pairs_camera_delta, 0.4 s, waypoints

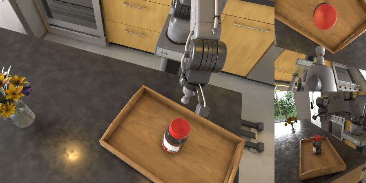R 149 28 603, -2 55 84, -96 23 -18, 40. Base. Camera 748, 2 -55 -84

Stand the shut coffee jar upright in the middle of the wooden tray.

done
